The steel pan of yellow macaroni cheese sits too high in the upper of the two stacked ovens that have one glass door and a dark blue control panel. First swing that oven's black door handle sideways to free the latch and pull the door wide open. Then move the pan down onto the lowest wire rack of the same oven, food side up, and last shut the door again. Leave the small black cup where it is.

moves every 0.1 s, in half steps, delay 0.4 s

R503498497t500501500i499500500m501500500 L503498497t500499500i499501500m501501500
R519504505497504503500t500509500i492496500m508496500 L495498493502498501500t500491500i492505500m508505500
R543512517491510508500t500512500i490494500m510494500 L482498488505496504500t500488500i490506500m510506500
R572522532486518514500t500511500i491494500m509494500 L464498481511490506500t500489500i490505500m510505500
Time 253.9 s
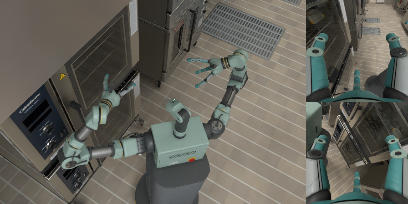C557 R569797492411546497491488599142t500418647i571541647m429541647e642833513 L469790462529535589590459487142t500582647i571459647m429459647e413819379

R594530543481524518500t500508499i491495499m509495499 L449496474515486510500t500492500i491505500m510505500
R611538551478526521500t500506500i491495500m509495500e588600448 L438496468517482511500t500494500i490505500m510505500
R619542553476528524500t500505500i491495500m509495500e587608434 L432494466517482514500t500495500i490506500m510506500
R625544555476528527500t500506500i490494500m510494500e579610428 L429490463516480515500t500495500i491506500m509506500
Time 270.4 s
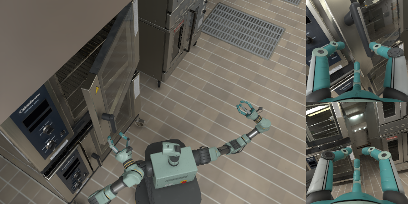C557 R678942534423468555521569570030t500477647i519512647m480511647e670993471 L459859423450485585587486548068t500542646i536479647m464479646e437907351

L416514509537534485500
L409514515537534483500
L403512523535534483500
L397512528533534481500
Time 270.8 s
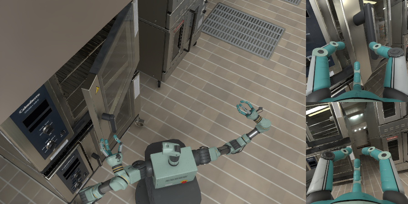C557 R679942534423468555521569570030t500477647i519512647m480511647e670993471 L449861422465470589592472526068t500542646i536479647m464479646e420924362

L397510534531534479500e470592669
L405508541527536477500e487580646
L414504545519538475500e498562620
L432498548511542474500e503544590
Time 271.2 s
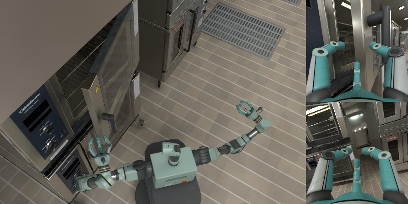C557 R678942534423468555521569570030t500477647i519512647m480511647e670993471 L435863425479454587592461501068t500542646i536479647m464479646e406941385

L450492550503544474500e504524566
L468490551495544476500e503508542
L480486551489544478500e501494526
L492482552483542479500e500482512
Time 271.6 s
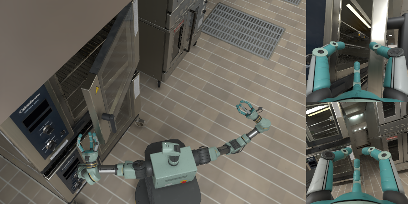C557 R678942534423468555521569569030t500477647i519512647m480511647e670994471 L420864432490445583584451477068t500542646i536479647m464479646e402955410

L502480550479542479500
L514480551477540481500
L522480549475540483500
L530482545475536485500
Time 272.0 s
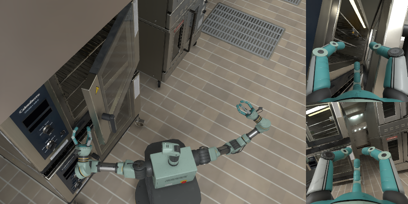C557 R678942534423468555521569570030t500477647i519512647m480511647e670994472 L415863440504448585569440459068t500542646i536479647m464479646e403957419

L535482539476532487500
L537484533478526489500
L535486527482522491500
L525490517488514494500
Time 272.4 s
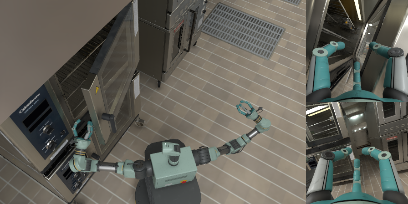C557 R678942534423468555521569570030t500477647i519512647m480511647e670993471 L418860449519458589552428455068t500542646i536479647m464479646e402952418

hold
hold
hold
L500498498500500500500
